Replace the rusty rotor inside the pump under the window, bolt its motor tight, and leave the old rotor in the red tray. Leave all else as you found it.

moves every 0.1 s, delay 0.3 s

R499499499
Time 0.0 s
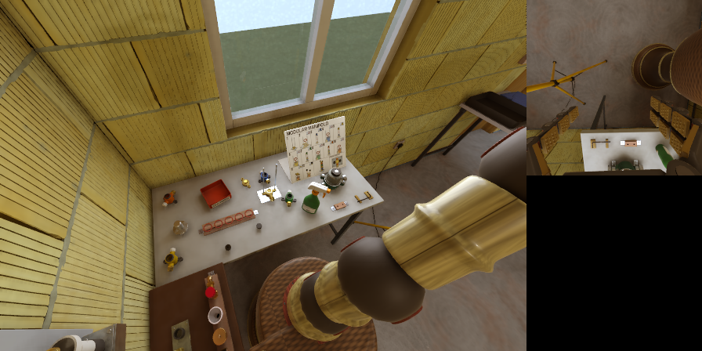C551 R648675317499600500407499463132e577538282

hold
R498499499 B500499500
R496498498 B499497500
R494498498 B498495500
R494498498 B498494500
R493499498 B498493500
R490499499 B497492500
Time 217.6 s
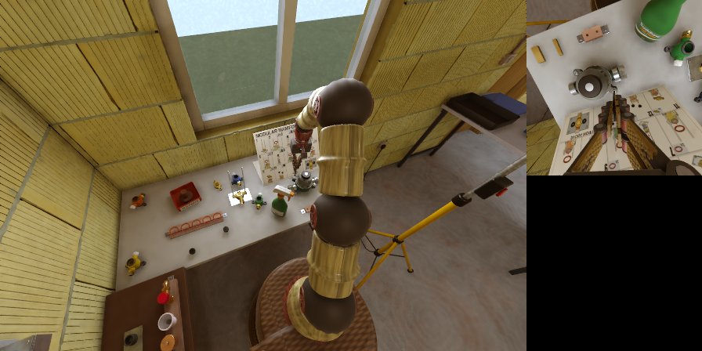C552 R545695419500600501400500493004e542556339

R500498498500509500500
R501498498500518500500
R501498498500524500500
R501498498499527500500
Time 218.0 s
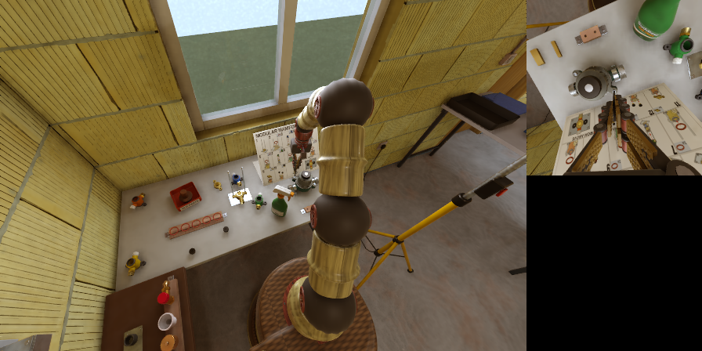C552 R545695419500600501400500499004e542556338

R501498498499528500500
R501498498500528500500
R501498497500528500500
R501498497500528501500
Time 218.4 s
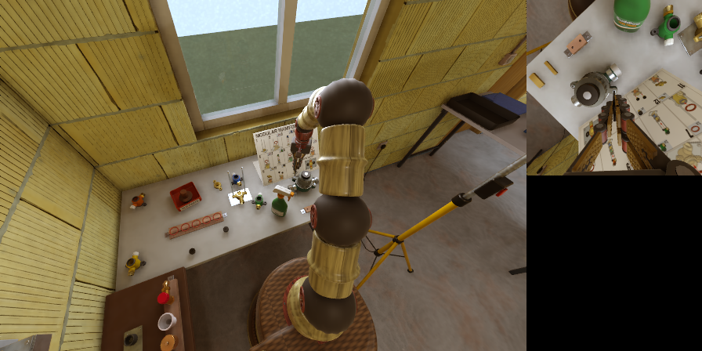C552 R545695419501600501404501529004e542556338

R501498497500529501500
R501498497500529501500
R501498497500529500500
R500498497500529500500
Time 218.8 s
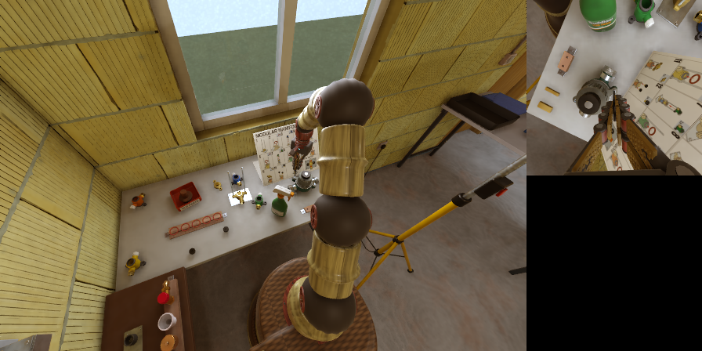C552 R546695418501600501421501562004e542556338

R500498496500529501500
R500498496500530501500
R500498496500530501500
R499498496500530501500
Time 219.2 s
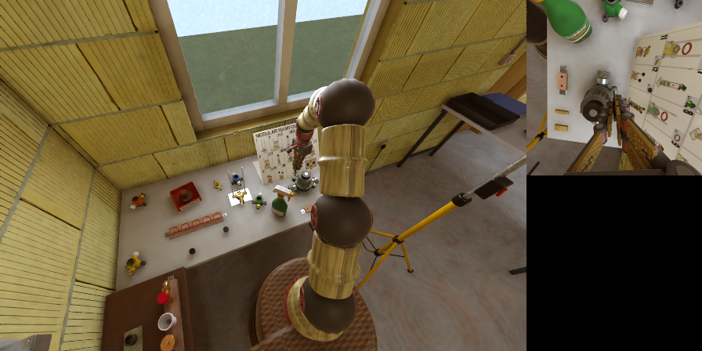C552 R547695417502600500453501589004e542556338

R499498497500528501500
R499498497500525501500
R499498497500518501500
hold
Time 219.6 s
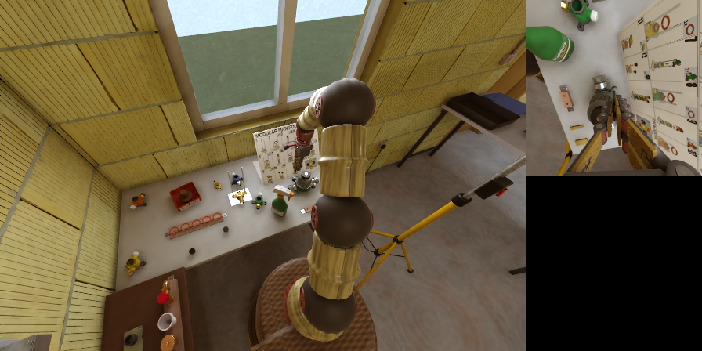C552 R547695417502600499485501599004e542555338

hold
hold
R499498498501512501500
R499498497501521501500
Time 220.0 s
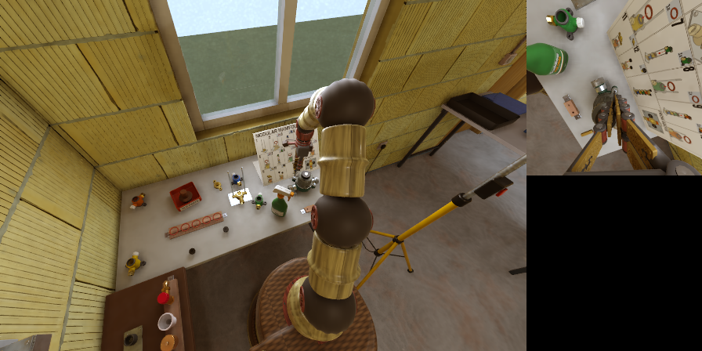C552 R547695416502600498501502600004e542556338

R499498497501526501500
R499498497501525501500
R499499498501518501500
hold
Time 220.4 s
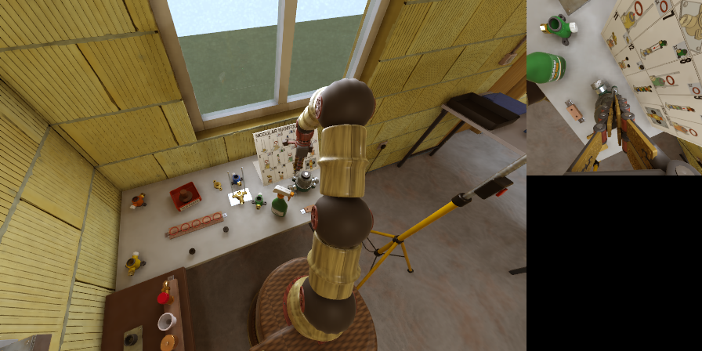C552 R547695416502600498516501599004e542555338

hold
hold
R499499498501513501500
R499499497501522501500
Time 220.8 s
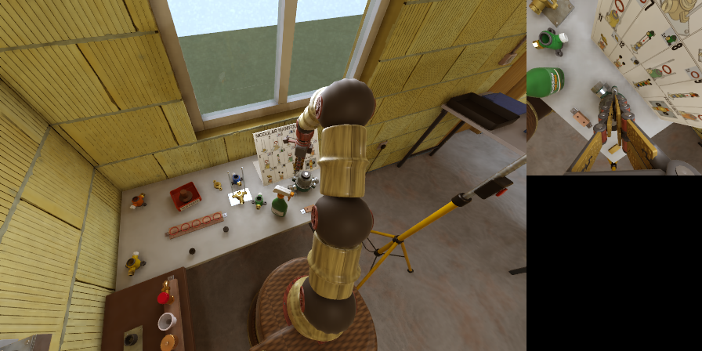C552 R547695416502600498531502595004e542556338

R498499497501526501500
R498499497501525501500
R499499498501519501500
R499499498
